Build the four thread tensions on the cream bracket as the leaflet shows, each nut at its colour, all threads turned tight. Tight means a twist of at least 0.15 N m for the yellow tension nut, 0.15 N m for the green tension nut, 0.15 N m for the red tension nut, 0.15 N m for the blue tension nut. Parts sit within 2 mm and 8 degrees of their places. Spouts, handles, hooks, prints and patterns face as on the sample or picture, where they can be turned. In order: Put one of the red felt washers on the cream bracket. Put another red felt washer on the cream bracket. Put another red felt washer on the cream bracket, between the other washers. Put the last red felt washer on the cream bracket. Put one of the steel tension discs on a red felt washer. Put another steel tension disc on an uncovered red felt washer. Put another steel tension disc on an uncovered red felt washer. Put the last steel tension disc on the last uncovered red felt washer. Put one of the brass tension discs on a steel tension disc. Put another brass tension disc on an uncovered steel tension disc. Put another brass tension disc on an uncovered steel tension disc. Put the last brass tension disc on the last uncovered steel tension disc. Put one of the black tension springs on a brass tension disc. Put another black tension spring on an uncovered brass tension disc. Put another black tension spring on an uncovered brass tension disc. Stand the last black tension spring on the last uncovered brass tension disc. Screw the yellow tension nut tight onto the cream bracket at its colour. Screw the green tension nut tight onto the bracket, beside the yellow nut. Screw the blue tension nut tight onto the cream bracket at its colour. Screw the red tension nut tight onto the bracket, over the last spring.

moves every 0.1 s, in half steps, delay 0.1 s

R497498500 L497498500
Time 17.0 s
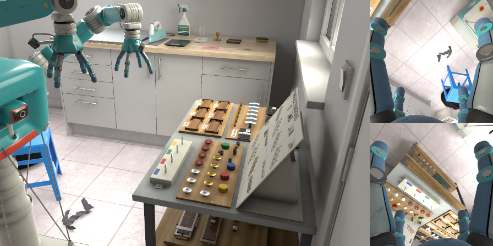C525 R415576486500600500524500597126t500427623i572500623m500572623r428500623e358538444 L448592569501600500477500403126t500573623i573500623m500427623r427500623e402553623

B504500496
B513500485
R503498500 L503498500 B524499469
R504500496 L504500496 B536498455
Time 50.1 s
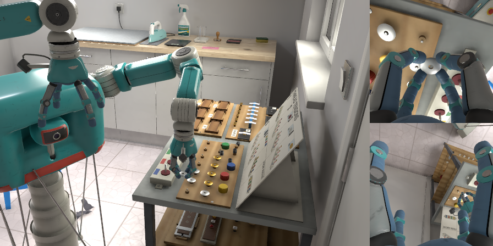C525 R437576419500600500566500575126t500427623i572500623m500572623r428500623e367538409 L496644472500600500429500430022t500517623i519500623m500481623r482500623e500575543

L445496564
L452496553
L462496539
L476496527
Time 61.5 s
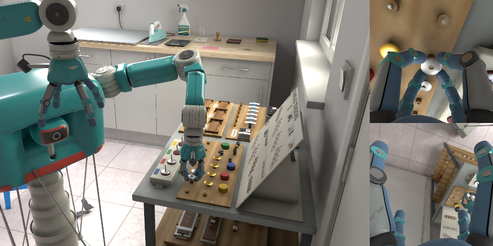C525 R437576419500600500566500575126t500427623i572500623m500572623r428500623e367538409 L507652479500600500429500430023t500518623i518500622m500482623r482500622e501580549

L480446560
L474464582
L469486594e480482587
L468496598
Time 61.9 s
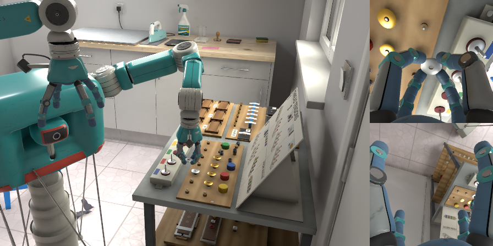C525 R437576419500600500566500575126t500427623i572500623m500572623r428500623e367538409 L502644493500600500429500430023t500518623i518500622m500482623r482500622e498575566

L468496598
L469498591
L473498578
L482496556
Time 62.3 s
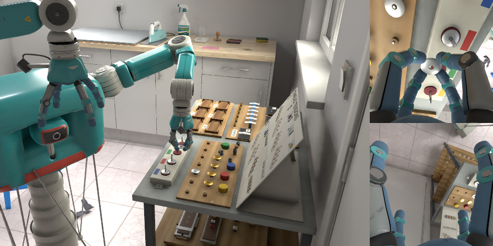C525 R437576419500600500566500575126t500427623i572500623m500572623r428500623e367538409 L495644513500600500429500430023t500518623i518500622m500482623r482500622e491575585

L488496537
L494498519
hold
hold
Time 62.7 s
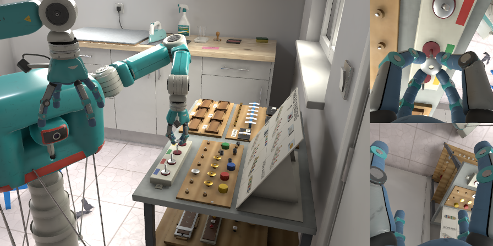C525 R437576419500600500566500575126t500427623i572500623m500572623r428500623e367538409 L493644520500600500429500430023t500518623i518500622m500482623r482500622e489576590

hold
hold
L499506501
L499516501
L499518501
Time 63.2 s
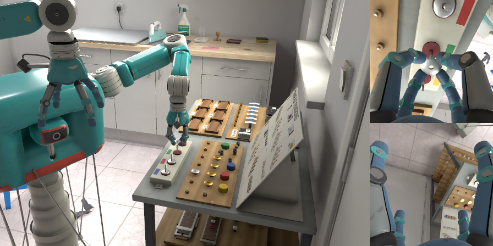C525 R437576419500600500566500575126t500427623i572500623m500572623r428500623e367538409 L493646520500600500429500430023t500518623i518500622m500482623r482500622e489576590

L499516501
L497518500
L497520500
L500520500
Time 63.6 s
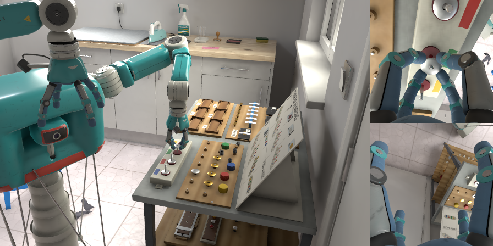C525 R437576419500600500566500575126t500427623i572500623m500572623r428500623e367538409 L493651520500600500429500430023t500518623i518500622m500482623r482500622e490577589

L499520501
L499512501
hold
hold
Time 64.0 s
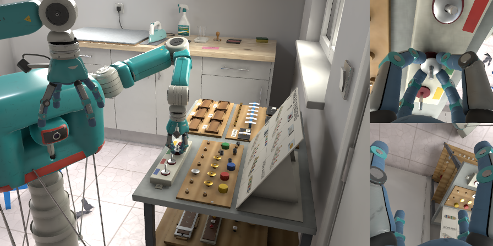C525 R437576419500600500566500575126t500427623i572500623m500572623r428500623e367538409 L493654520500600500429500430023t500518623i518500622m500482623r481500622e491578588

Lt500498499r502501499
Lt500499500i499500500m500501500r501500500
L500490500t500501500i501500500m500499500r499500500
L500482500t500502500i502500500m500498500r498500500
L500468500t500504500i504500500m500496500r496500500
L503458497t500505500i505500500m500495500r495500500
L514452475t500505500m500495500
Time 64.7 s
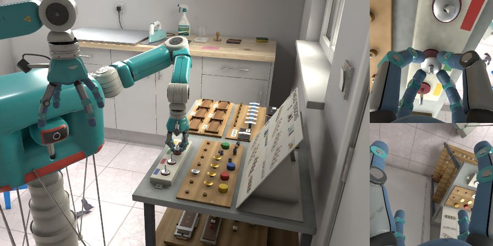C525 R437576419500600500566500575126t500427623i572500623m500572623r428500623e367538409 L494649519500600500429500430028t500521623i521500622m500479623r479500622e490577589

L529456450i503500501m500496500e519482452
L541480431t500502500i502500501r498500501
L546508423
L547524421i501500500
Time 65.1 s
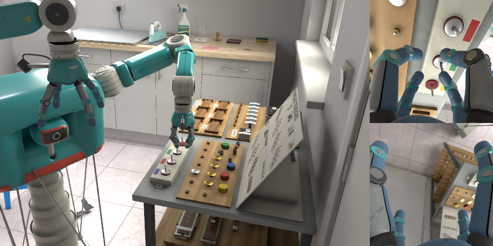C525 R437576419500600500566500575126t500427623i572500623m500572623r428500623e367538409 L500643508500600500429500430037t500525623i525500623m500475623r475500623e495575576

L546530423
L534542442
L521552465
L508546485
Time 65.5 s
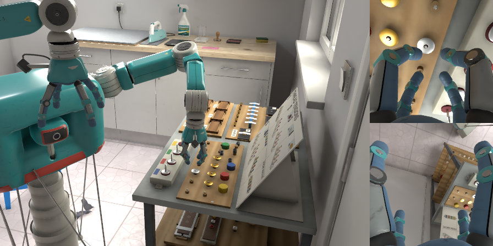C525 R437576419500600500566500575126t500427623i572500623m500572623r428500623e367538409 L509652493499600500429500430037t500525623i525500623m500474623r475500623e501580561

L501530496
L499514501e501502496
Le500498497
hold
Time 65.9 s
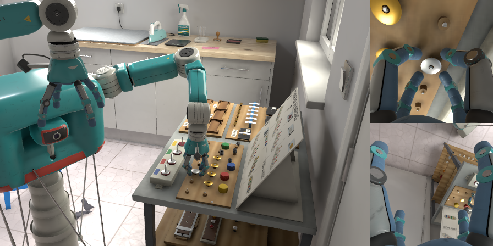C525 R437576419500600500566500575126t500427623i572500623m500572623r428500623e367538409 L510658492500600500429500430037t500525623i525500623m500474623r475500623e501581559

hold
Lt500495500i495500500m500505500r505500500
hold
L499496501t500495500m500505500r505500500
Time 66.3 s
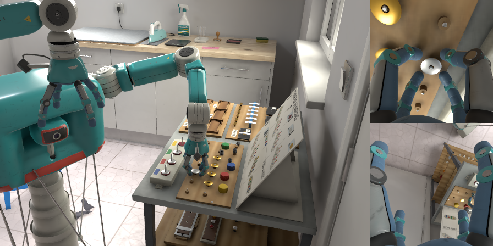C525 R437576419500600500566500575126t500427623i572500623m500572623r428500623e367538408 L510658492500600500429500430031t500522623i523500623m500477623r477500623e501581560

Lt500495500i495500500m500505500r505500500
Lt500498499i496500499m500504499r504500499
L499496501t500496499i494500498m500506498r506500498
L499488501t500499499i498500499m500502499r503500499
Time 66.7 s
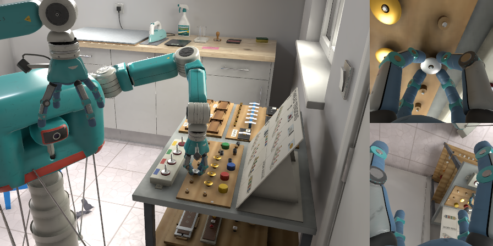C525 R437576419500600500566500575126t500427623i572500623m500572623r428500623e367538408 L510658492500600500429500430024t500519623i519500623m500481623r481500623e501581560

L499478501t500496499i496500498m500505498r505500498
L499464501
L498450509
L489444536i496500499
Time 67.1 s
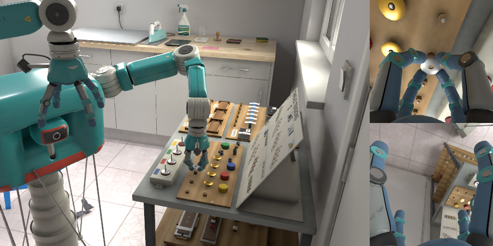C525 R437576419500600500566500575126t500427623i572500623m500572623r428500623e367538409 L510651493500600500429500430023t500518623i518500622m500481623r482500623e500579562

L479450568
L473468589
L471486601
L471496603
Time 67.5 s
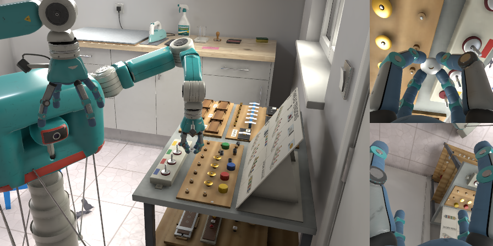C525 R437576419500600500566500575126t500427623i572500623m500572623r428500623e367538409 L505644511500600500429500430023t500518623i518500623m500481623r482500623e494576580

L471498603
L472498596
L476496583
L482496562
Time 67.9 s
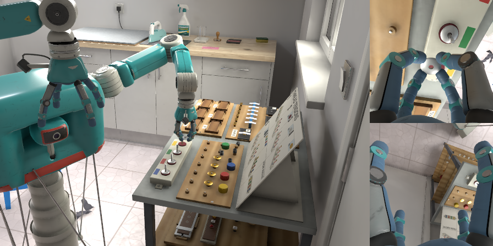C525 R437576419500600500566500575126t500427623i572500623m500572623r428500623e367538409 L499644531500600500429500430023t500518623i518500623m500481623r482500623e482577600

L488498540
L492498520
hold
hold
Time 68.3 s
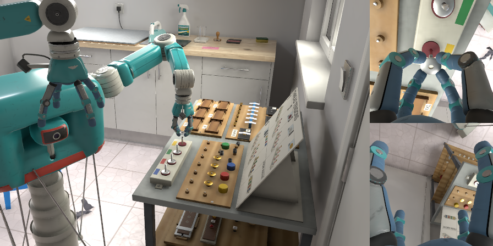C525 R437576419500600500566500575126t500427623i572500623m500572623r428500623e367538409 L497644537500600500429500430023t500518623i518500623m500481623r482500623e477578605

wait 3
L500498500
hold
hold
L499506501
L499514501
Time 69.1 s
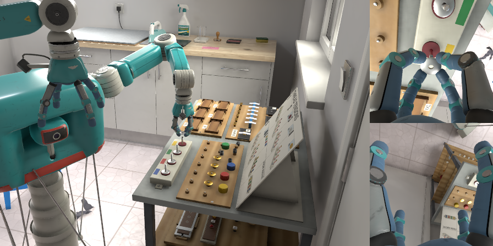C525 R437576419500600500566500575126t500427623i572500623m500572623r428500623e367538409 L498645537500600500429500430023t500518623i518500623m500481623r482500623e478578605

L499518501
L499516501
L499514501
L499514501
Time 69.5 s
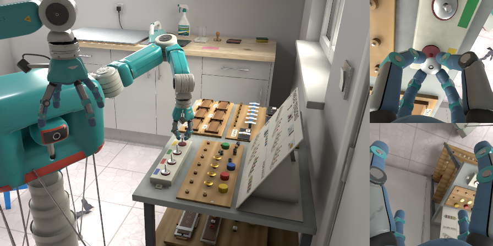C525 R437576419500600500566500575126t500427623i572500623m500572623r428500623e367538409 L498649537500600500429500430023t500518623i518500623m500481623r482500623e479578604

L500514500
L499514499
L499514501
L499514501
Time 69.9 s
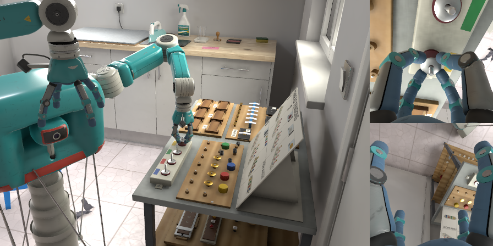C525 R437576419500600500566500575126t500427623i572500623m500572623r428500623e367538409 L498653537500600500429500430023t500518623i518500623m500481623r482500623e479578603

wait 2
L500498500
hold
L499498501t500498499i497500499m500503499r503500499
Lt500499500i499500500m500501500r501500500
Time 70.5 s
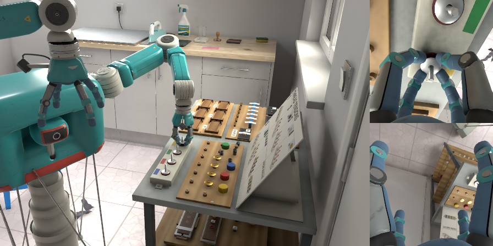C525 R437576419500600500566500575126t500427623i572500623m500572623r428500623e367538409 L498654537500600500429500430023t500518623i519500623m500481623r482500623e480579603

L499496501t500501500i501500500m500499500r499500500
L500490500t500502500i502500500m500498500r498500500
L500482500t500504500i504500500m500496500r496500500
L500466500500502500500t500505500i505500500m500495500r495500500
L506452497500504500500t500505500i505500500r495500500
